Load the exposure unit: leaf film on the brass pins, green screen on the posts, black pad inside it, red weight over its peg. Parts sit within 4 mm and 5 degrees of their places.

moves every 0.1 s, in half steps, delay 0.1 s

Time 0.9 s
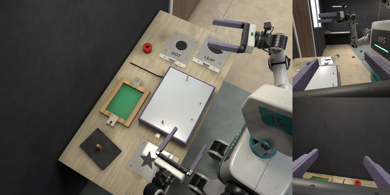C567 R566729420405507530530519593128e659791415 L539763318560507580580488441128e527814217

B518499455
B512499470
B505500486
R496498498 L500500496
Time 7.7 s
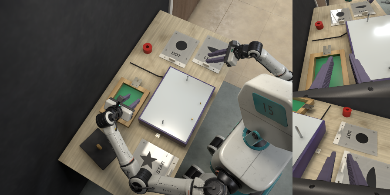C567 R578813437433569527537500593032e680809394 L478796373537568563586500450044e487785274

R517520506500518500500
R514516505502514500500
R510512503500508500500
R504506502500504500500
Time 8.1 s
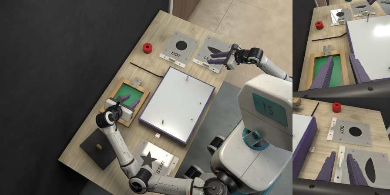C567 R581818439436568537550500587032e681813388 L478796373537568563586500450044e487785274

hold
hold
hold
R498514500
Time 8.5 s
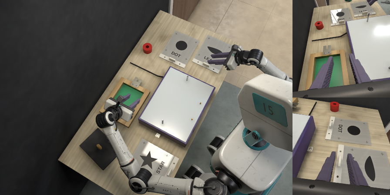C567 R582818439437568538552500586032e682813387 L478796373537568563586500450044e487785274

R496532502
R489552505
R485562509500500498500
R485556509
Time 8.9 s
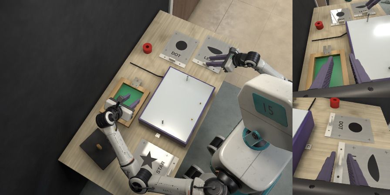C567 R580827440437568538551500586032e682815384 L478796373537568563586500450044e487785274

R487544509
R489530507
R494516503
R496506502
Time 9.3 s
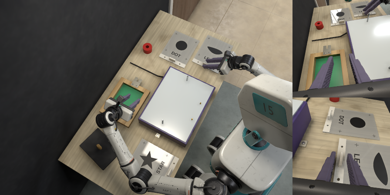C567 R577835442438568538552500586032e680818381 L478796373537568563586500450044e487785274

R500502500
R500500500
hold
R500500500500500500468
hold
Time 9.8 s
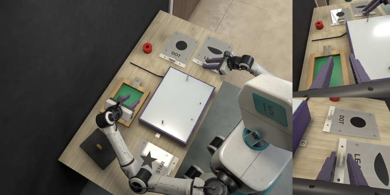C567 R577836442438568538551500586032e680818381 L478796373537568563586500450044e487785274

hold
hold
hold
hold
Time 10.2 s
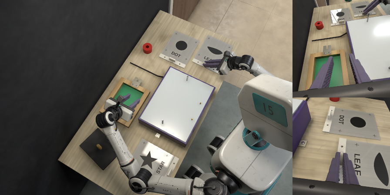C567 R577836442438568538551500586008e680818381 L478796373537568563586500450044e487785274

R500498500
R500484500
R500466500500498500500
R498438496500494500500
R497416490500488500500
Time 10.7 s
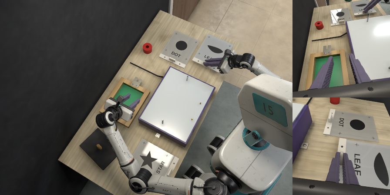C567 R577831441437569537550500586008e679817383 L478796373537568563586500450044e487785274

R494412481500476500500
R491422475500468500500
R487432467502464500500e494468540
R486438458502464500500
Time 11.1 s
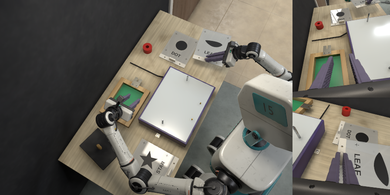C567 R576813437431569524533500594008e679809394 L478796373537568563586500450044e487785274

R483444450500464500500
R482452444500464500500
R482460438500464502500
R481468432500464502500
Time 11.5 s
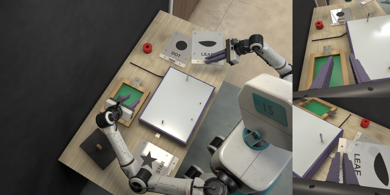C567 R572801425428569505506500600008e677802402 L478796373537568563586500450044e488785274

R479476428500464500500
R479484426500462500500
R479490426500462502500e466504515
R479494426500464502500
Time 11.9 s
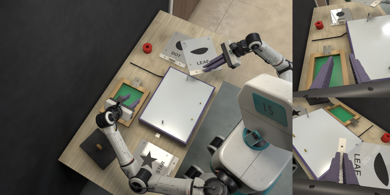C567 R567797409429569484478500598008e672799407 L478796373537568563586500450044e488785274

R479496426500464500500
R481498426500464500500
R481500426500464500500
R481500426500464500500
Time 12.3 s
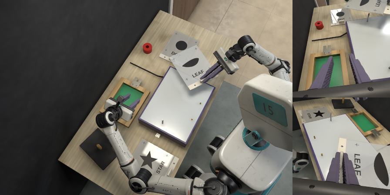C567 R563796393436569465452500588008e663800410 L478796373537568563586500450044e487785274

R481498426500464500500
R483498426500464502500
R483500428500464502500
R485506428498464500500e432514495
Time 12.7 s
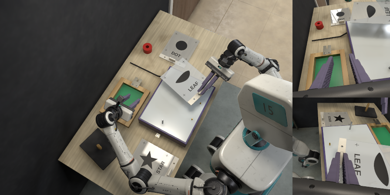C567 R559796376448569449430500571008e651801413 L478796373537568563586500450044e487785274

R485522432500466500500
R486538438500470500500
R490550459500480502500
R496556479500492502500
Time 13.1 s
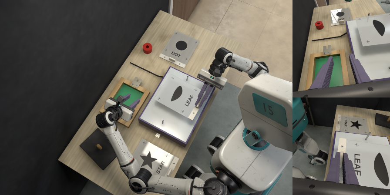C567 R556802362463569437414501552008e638804411 L478796373537568563586500450044e488785274

R500544496500498500500
R502528500
R500512502
hold
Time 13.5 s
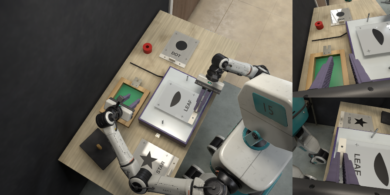C567 R556811360464568436413501550008e640809408 L478796373537568563586500450044e488785274

hold
hold
R500500500500500502500
R500504500
R498506502502500502500
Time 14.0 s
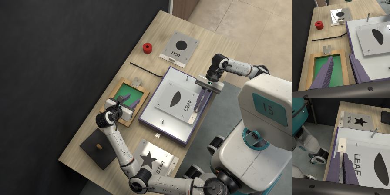C567 R556811361464568436413500550008e641809407 L478796373537568563586500450044e488785274

R498508502
R500510500
R500512500
R500512500
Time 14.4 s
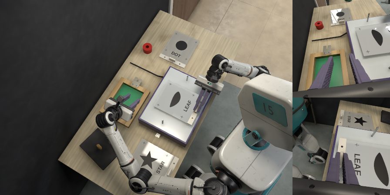C567 R556813361463569437413499550008e642809407 L478796373537568563586500450044e488785274

R500510500
R500510500
R500510500
R500512500
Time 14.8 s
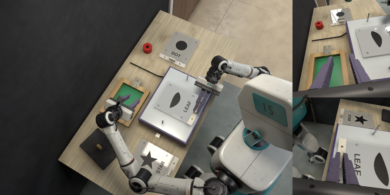C567 R556815361464569437413500550008e643810406 L478796373537568563586500450044e488785274

R500508500
hold
R500500500
hold
R500500500500500502518
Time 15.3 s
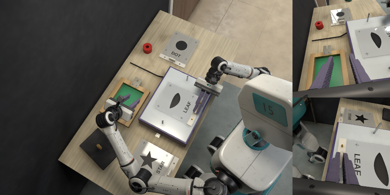C567 R556817361464569437413500550008e644811406 L478796373537568563586500450044e488785274

R500500500500500500500
hold
hold
hold
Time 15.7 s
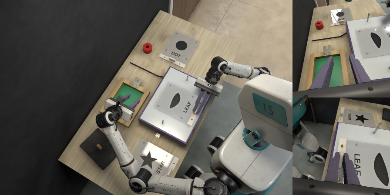C567 R556817361464569437413500550023e644811406 L478796373537568563586500450044e488785274

hold
hold
R502492504 L500504500
R505478509 L502512500
R504458524 L504526502
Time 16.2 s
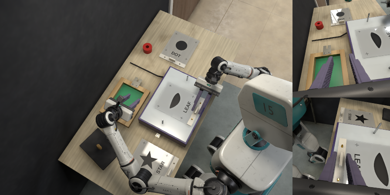C567 R556816361464569437413499550026e644811406 L478796373537568563586500450044e488786274

R497442546500502500500 L504536504502500500500
R479448566500512500500e480474520 L504544504502500498500
R460470578498522502500 L504546504502500498500
R450486579498530502500 L504546504502500498500
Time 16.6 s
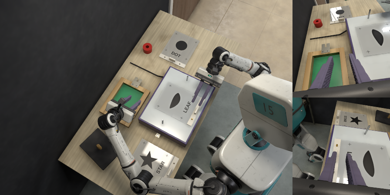C567 R554806371461569439415499553026e641805410 L479804373537568564586500450044e489789272

R448492577498536502500 L503546506
R450494575498538502500 L503546506502500498500
R452494574500538502500 L504546504
R452494574500538502500 L502544504502498500500
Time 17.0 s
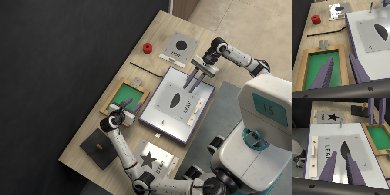C567 R543804388446567449431500572026e640803412 L479814375538566565586499450044e491794271

R452494574500536502500e490500501 L502544504504498500500
R452494574500536504500 L503546506
R452494575500538504500 L503546506
R454494576500538502500 L504544504500500498500
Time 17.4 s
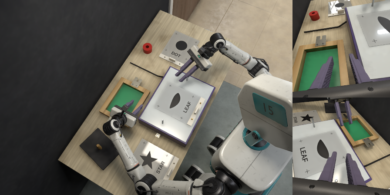C567 R533802404433565465453500588026e637802413 L480824376538565566587500450044e493799269

R456494574500536502500 L502540504
R456494576500536504500 L502536502
R456494576500538504500 L502528502
R456494576500538502500e468496497 L500518502
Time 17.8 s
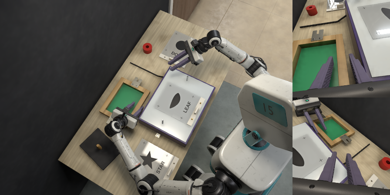C567 R523801421425564484479500598026e633800413 L481833377539564566587499450044e495802270

R456492576502538502500e462496496 L500512502
R456494576502538504500
R458494576502536504500 L500502500
R460494576502536502500
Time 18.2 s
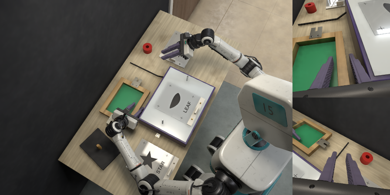C567 R513800438422562506508500600026e625798413 L481836377538564566587500450044e496803270

R460492574502538502500
R460492576502538502500
R460494576502536502500
R461494570502530502500
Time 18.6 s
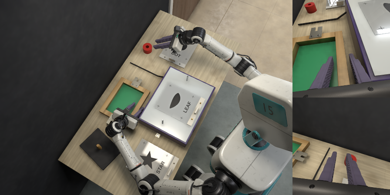C567 R504798454426561527535500594026e616794412 L481836377538564566587500450044e496803270

R465494563502520502500
R473496547502512502500
R483498528
R490500515
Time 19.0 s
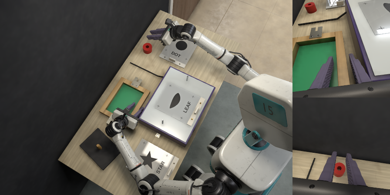C567 R497797468431560540550500587026e606787411 L481836377538564566587500450044e496803270

hold
R500500500
hold
L500500500500500500460
L500500500500500500460
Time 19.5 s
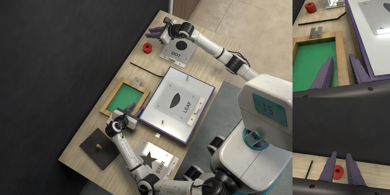C567 R496797470431560540550500587026e604785411 L481836377538564566587500450044e496803270

L500500500500500500460
hold
L500500500500500500468
hold
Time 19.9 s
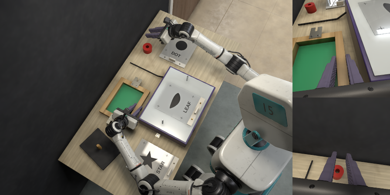C567 R496797470431560540550500587026e604785411 L481836377538564566587500450026e496803270

hold
L500492500
L500476500
L502446500
L506416501
L514400497e486476501
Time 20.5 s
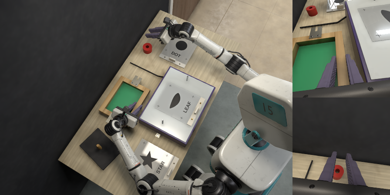C567 R496797470431560540550500587026e604785411 L481828377539565566587499451026e495801270

L524396498504502502500
L543404496
L557412494
L573428493
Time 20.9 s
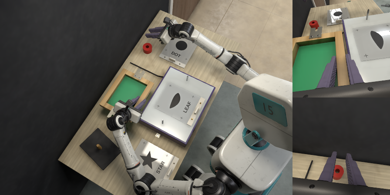C567 R496797470431560540550500587026e604785411 L488807376538565566587500450026e492796270

L587442493
L598462490
L602478488
L605490491e512520503
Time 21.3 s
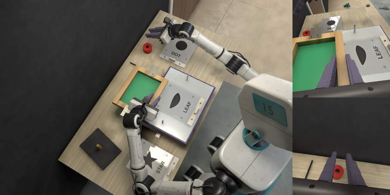C567 R496797470431560540550500587026e604785411 L508796374538564567587500451026e491795268

L607496491
L605498491
L606498489
L602506488
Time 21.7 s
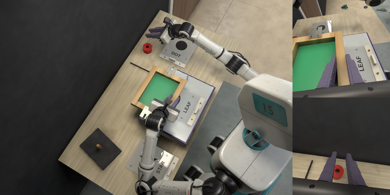C567 R496797470431560540550500587026e604785411 L531796372538564567587500451026e493799269

L593520491
L569536493
L539550496
L512548497
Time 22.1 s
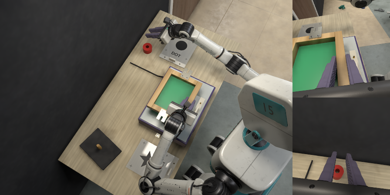C567 R496797470431560540550500587026e604785411 L549802370538564567587500450026e497804272

L502534498
L498516500
L498504500
hold
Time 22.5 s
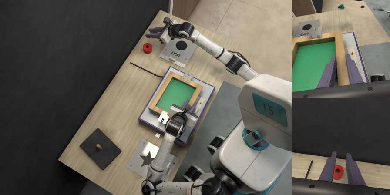C567 R496797470431560540550500587026e604785411 L550808370539564566587500450026e499808268

hold
L500498500
L500500500502500504500
L500504500
L500506502
L498508502
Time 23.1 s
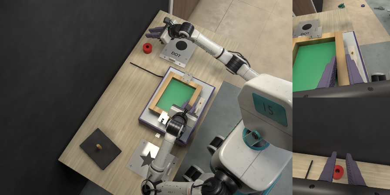C567 R496797470431560540550500587026e604785411 L550809370538564566587501450026e499808268

L498510500
L498510498
L500510498
L500510500
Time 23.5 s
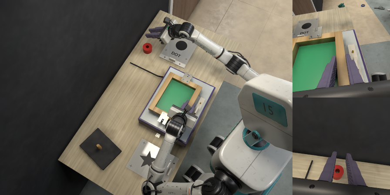C567 R496797470431560540550500587026e604785411 L549811370538564566587501450026e500809267

L500510500
L500510500
L500510500
L500508500
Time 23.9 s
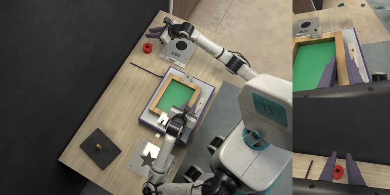C567 R496797470431560540550500587026e604785411 L549814370538564566587501450026e501810265

L500508500
L500508500
L500506500
hold
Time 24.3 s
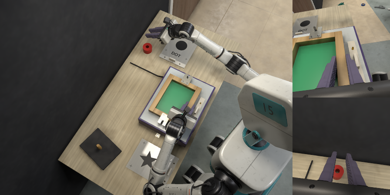C567 R496797470431560540550500587026e604785411 L549816370538564566587501450026e501811264

hold
L500502500500500500513
hold
hold
hold
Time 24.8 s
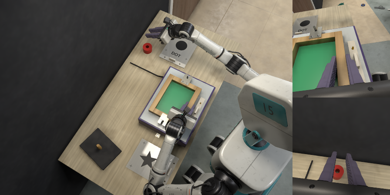C567 R496797470431560540550500587026e604785411 L549817370538564566587500450027e501811264

L500498498
L497486494
L491468489
L480446482500498500500
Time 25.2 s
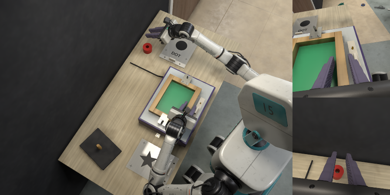C567 R496797470431560540550500587026e604785411 L549816370538564567587501450039e501810264

L465434472500496500500e477470494
L441444464500488500500e477472469
L420462462500478500500e481474446
L407482462500472500500
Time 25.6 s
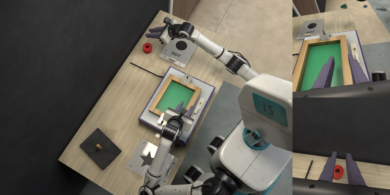C567 R496797470431560540550500587026e604785411 L541803364535564568589501454039e496804261

L405496464500468500500
L405500466498464498500
L403500466500464500500
L403502464500464500500
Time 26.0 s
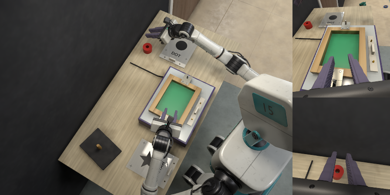C567 R496797470431560540550500587026e604785411 L520801356518564575597500477039e495800245

L403500462500466500500
L403500462500466500500
L403500464500464500500
L403502462500464502500
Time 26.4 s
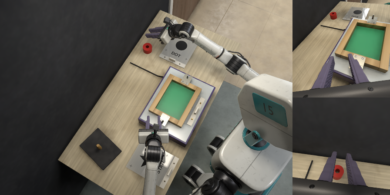C567 R496797470431560540550500587026e604785411 L499801348498564577600499503039e497795231

L404502460498464502500e509486467
L404504460500464500500e511490475
L404506460500464500500
L404508458500464500500
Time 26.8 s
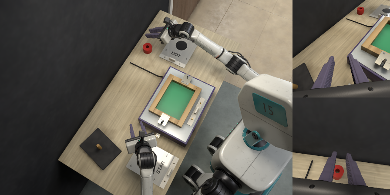C567 R496797470431560540550500587026e604785411 L478801339478564573595500530039e499792223

L404508458500466500500
L406512458500466500500
L406514456500464502500
L408516456498466502500
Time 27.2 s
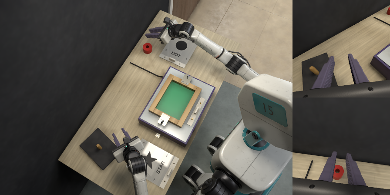C567 R496797470431560540550500587026e604785411 L456803330460564565584499553039e501790219

L414516459498470500500
L427514464500478500500
L443512472500488502500
L462510482500494502500
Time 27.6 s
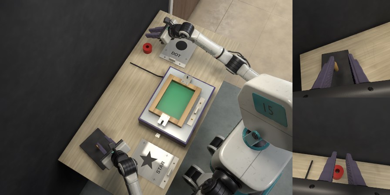C567 R496797470431560540550500587026e604785411 L438807321447565554571499570039e501791220

L479506490
L492502495
hold
L500500500
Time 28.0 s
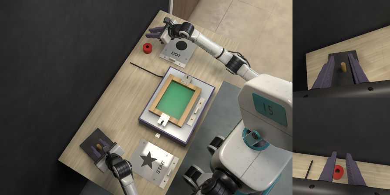C567 R496797470431560540550500587026e604785411 L432808318445564553569500572039e501791219

hold
L500502502500500500503
L498512504
L493526505
L491548509
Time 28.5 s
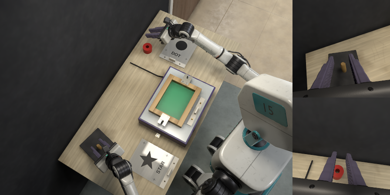C567 R496797470431560540550500587026e604785411 L432810319445564553569500572042e501791220

L489562513
L489564513
L491558511
L493548507
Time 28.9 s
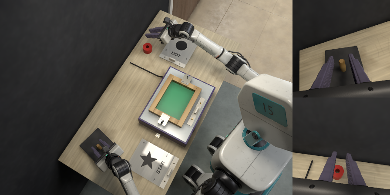C567 R496797470431560540550500587026e604785411 L429823321445564553569500572042e503797222

L493536505
L496524504
L498514502
hold
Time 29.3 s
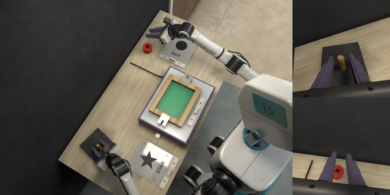C567 R496797470431560540550500587026e604785411 L428830322445564553569500572042e504800224

hold
L500500500500500500460
L500500500500500500460
L500500500500500500460
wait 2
L500500500500500500473
